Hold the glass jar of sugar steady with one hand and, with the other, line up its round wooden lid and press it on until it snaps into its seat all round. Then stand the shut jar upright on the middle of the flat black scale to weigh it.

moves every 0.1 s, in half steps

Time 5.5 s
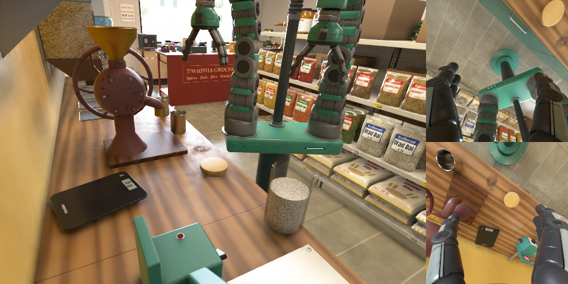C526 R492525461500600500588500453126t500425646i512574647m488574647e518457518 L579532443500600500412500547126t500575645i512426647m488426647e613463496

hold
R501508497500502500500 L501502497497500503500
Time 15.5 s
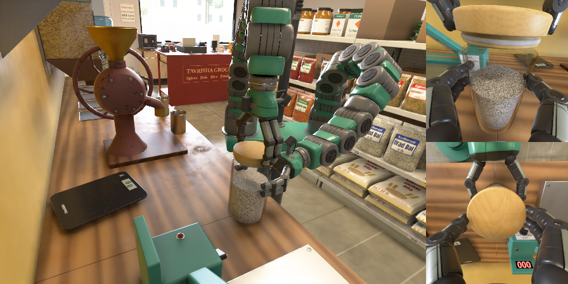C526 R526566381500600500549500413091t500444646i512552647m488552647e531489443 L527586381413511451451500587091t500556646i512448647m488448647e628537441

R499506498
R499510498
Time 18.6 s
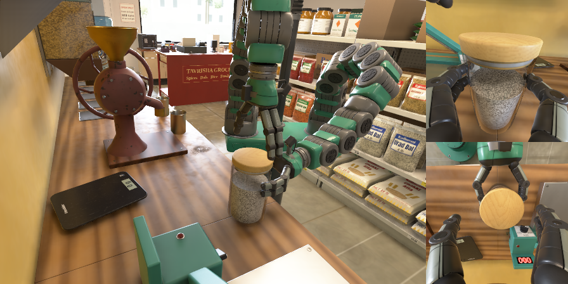C526 R526559385500600499549500413126t500426646i512574647m488574647e532484448 L527586381413511451451500587091t500556646i512448647m488448647e628537441

R473436578 L500462500
R462456595 L496440499
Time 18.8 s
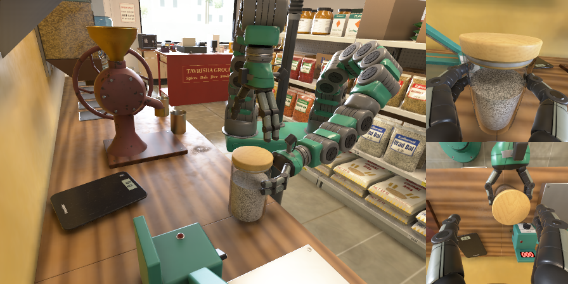C526 R523552392500600499549499413126t500425646i512574647m488574647e531479455 L527584381413511452451500587091t500556646i512448647m488448647e628535442

R454474603e499456589 L485432501
R451480607 L453448505
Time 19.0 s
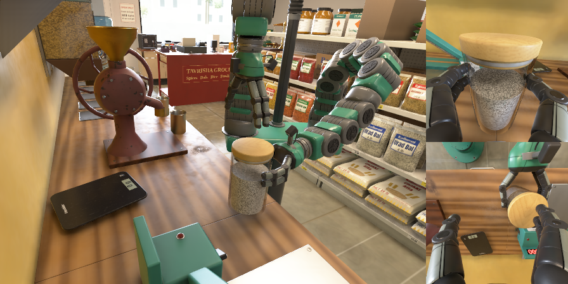C526 R519549403500600499549499413126t500425646i512574647m488574647e531474465 L526577381413511452451500587091t500556646i512448647m488448647e627530443

R449486607 L420474507500498500500e434496511
R453486606 L397492508
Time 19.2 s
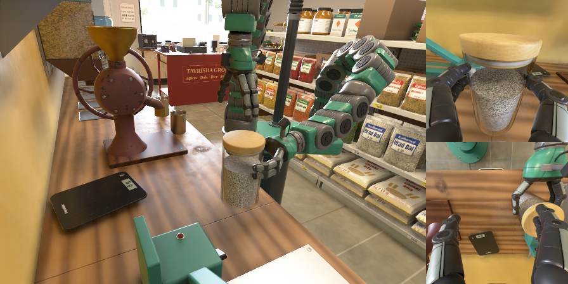C526 R514548414500600499549499413126t500425646i512574647m488574647e531470475 L519574381413511452451500587091t500556646i512448647m488448647e621529444

R451482607 L391498508498496501500
R451484607 L391498506
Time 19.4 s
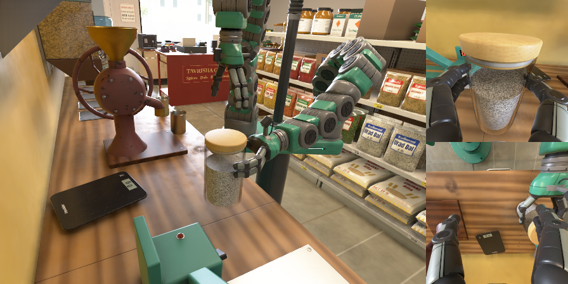C526 R509546424500600499549499413126t500425646i512574647m488574647e529467484 L508574382414511451451500587091t500556646i512448647m488448647e611530445

R449484609 L387498509499496503500
R449486607 L387496508499494503500
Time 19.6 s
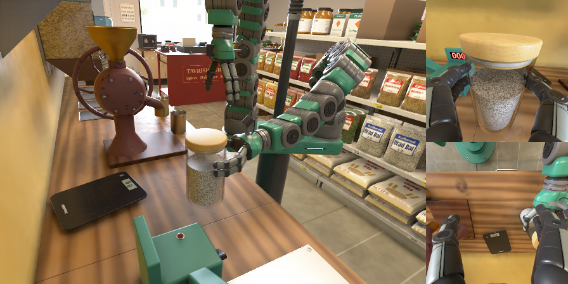C526 R504544436500600499549499413126t500425646i512574647m488574647e528464494 L496574382414511450450500587091t500556646i512448647m488448647e599530447

R453484606 L389500509500494500500
R453486602 L389500507500494500500
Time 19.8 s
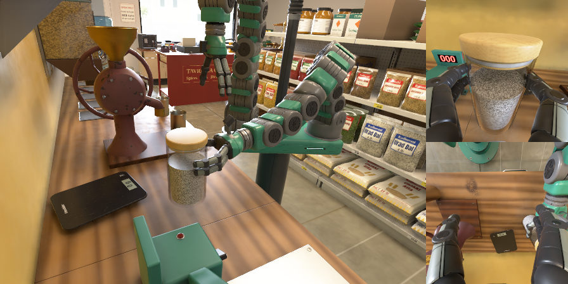C526 R499543446500600499549499413126t500425646i512574647m488574647e526462503 L484575383414511449449500586091t500556646i512448647m488448647e587532449

R455484595 L389496507
R464490575 L389500509
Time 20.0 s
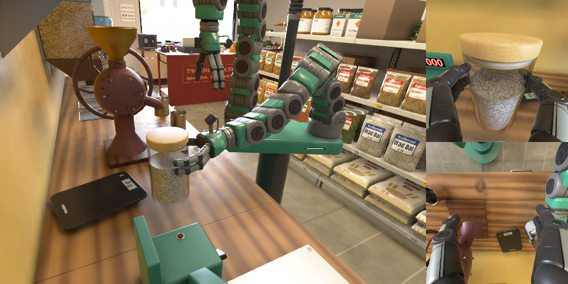C526 R494541456500600499549499413126t500425646i512574647m488574647e524461512 L473575384415511449448500586091t500556646i512448647m488448647e575534453

R475494552 L391496508498494501500
R488496527 L389496507
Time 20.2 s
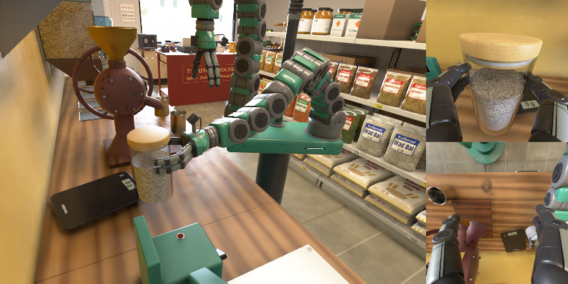C526 R492541462500600499549499413126t500425646i512574647m488574647e523461516 L462575384415511448448500585091t500556646i512448647m488448647e563537456

R495498510 L387496509
L391496506499494503500
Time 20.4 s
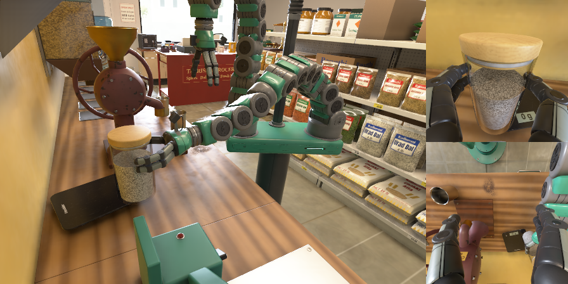C526 R491540463500600500549500413126t500425646i512574647m488574647e523461517 L450576385416512447447500585091t500556646i512448647m488448647e552541459

L391492506
L397498508
